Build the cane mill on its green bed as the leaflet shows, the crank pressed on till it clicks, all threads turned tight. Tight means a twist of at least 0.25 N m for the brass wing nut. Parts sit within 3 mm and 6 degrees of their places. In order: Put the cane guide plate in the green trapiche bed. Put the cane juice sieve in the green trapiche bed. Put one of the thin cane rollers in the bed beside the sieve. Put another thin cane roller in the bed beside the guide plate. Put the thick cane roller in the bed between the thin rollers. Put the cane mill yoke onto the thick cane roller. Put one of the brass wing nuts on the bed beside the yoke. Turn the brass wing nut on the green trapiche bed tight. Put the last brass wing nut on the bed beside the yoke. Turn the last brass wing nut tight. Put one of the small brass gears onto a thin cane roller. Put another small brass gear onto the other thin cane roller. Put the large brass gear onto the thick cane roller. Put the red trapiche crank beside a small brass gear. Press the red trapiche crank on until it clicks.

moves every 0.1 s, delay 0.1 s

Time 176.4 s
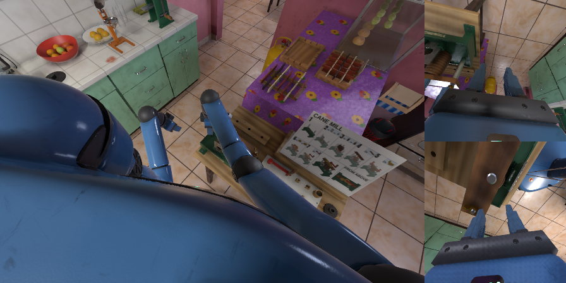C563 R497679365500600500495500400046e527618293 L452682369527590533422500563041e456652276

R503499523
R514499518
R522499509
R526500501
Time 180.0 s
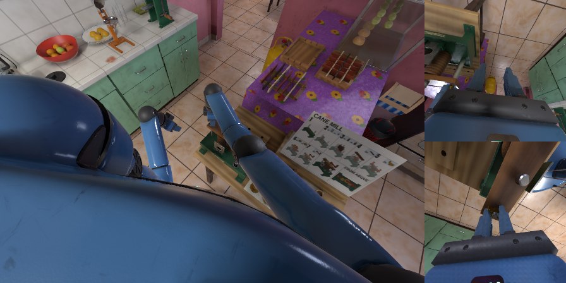C563 R502682375500600500495500400019e528608301 L452682369527590533422500563041e456652276

hold
R500500500500518500500
R500500500500535500500
R500500500500540500500
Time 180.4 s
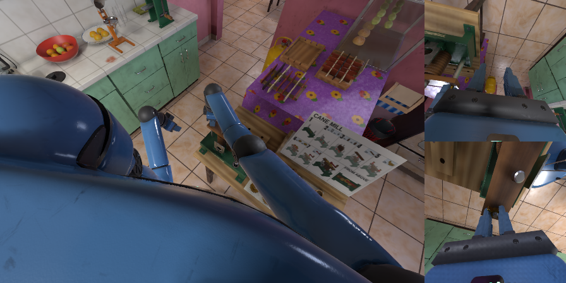C563 R502682375500600500477500403019e528608301 L452682369527590533422500563041e456652276

R500500499500541500500
R500500499500541500500
R500500499500541500500
R500500499500541500500
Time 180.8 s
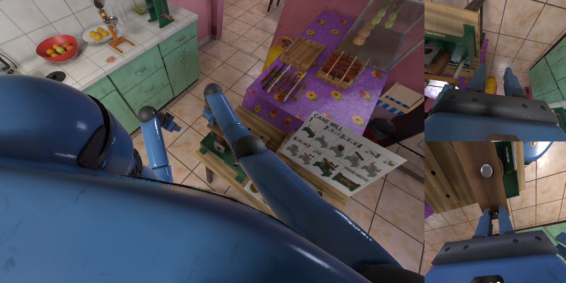C563 R502682375500600500425500434019e528608301 L452682369527590533422500563041e456652276

R500500500500540500500
R500500500500500500500
hold
hold
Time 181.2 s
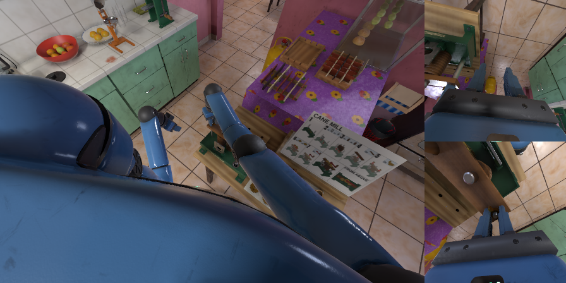C563 R502682375500600500411500454019e528607301 L452682369527590533422500563041e456652276

hold
hold
R500499500500499500517
hold
R500498500
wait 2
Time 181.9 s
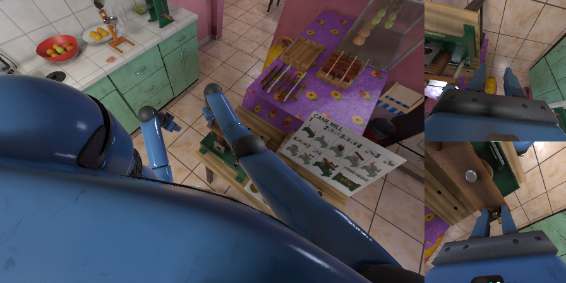C563 R502682375500600500412500453034e528608301 L452682369527590533422500563041e456652276

hold
R500489499
R500479498
R502477489500501500500
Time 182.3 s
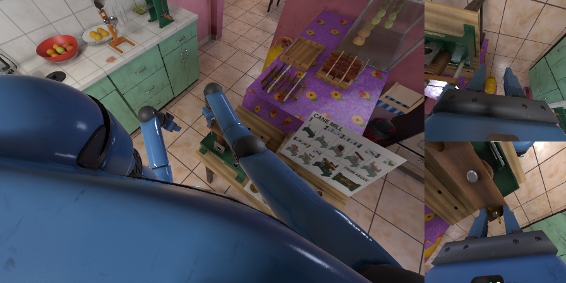C563 R502680375500600500412500453036e529609300 L452682369527590533422500563041e456652276

R505480478500502500503
R510486467500503500500
R514492459500504500500
R518498455502504501505
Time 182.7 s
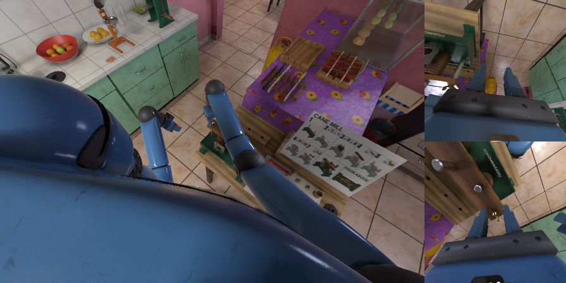C563 R504671366500600501411500455036e532622291 L452682369527590533422501563041e456652276

R521501455505504502500
R523505455506505502500
R526507456505505502500
R528509457504504501504
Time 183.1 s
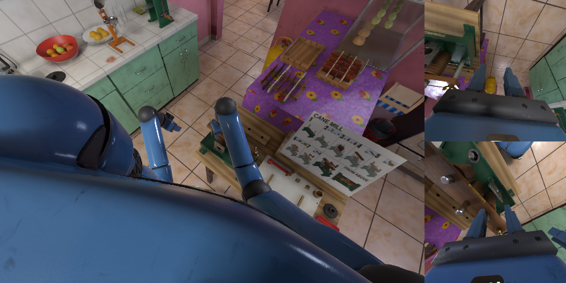C563 R514672344497600509407501462041e542642266 L452682369527590533422500563041e456652276

R530512459502504501500
R532514461500505500500
R533516462499505499500
R534518463498504499504
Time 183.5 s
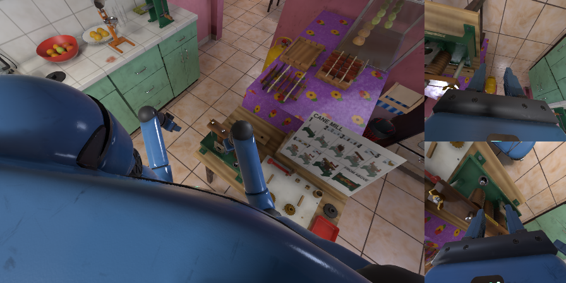C563 R526676329497599512405501467045e548649251 L452682369527590533422500563041e456652276

R535520465496504499500
R535522468494505498500
R535525470493505498500
R534529473494504499500
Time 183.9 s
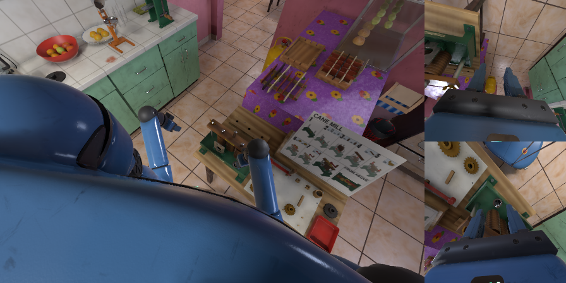C563 R541685313499600507403501474049e554652235 L452682369527590533422500563041e456652276

R533533476495504499500
R531537480497504499500
R528540484499504499500
R523543488500505499500
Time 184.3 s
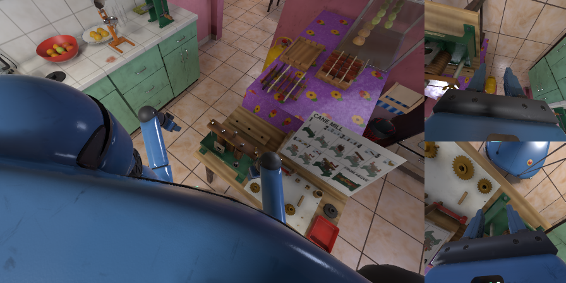C563 R557701302500600500402500481049e555652222 L452682369527590533422500563041e456652276

R518546491500505500500
R512545495501504500500
R507541498501503499500
R503528499500502499500
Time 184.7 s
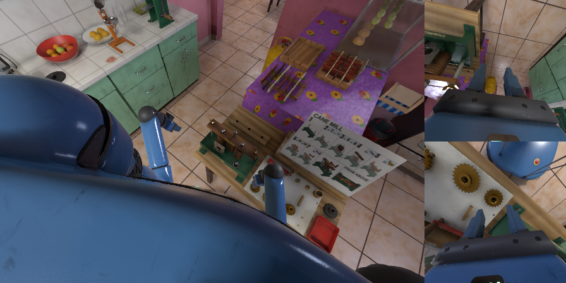C563 R564719298499600500401499487049e554652220 L452682369527590533422500563041e456652276

R501512500
R500502500
hold
hold
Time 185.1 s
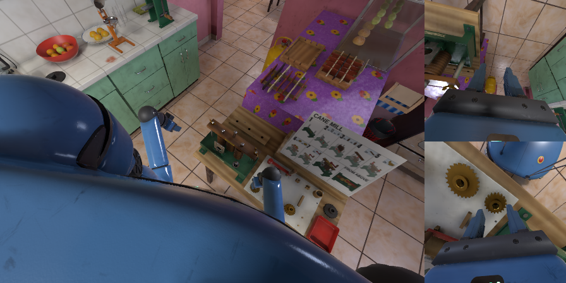C563 R565727298500600500401500489049e554652221 L452682369527590533422500563041e456652276

hold
R499507501500501500500
R499514501
R500517500
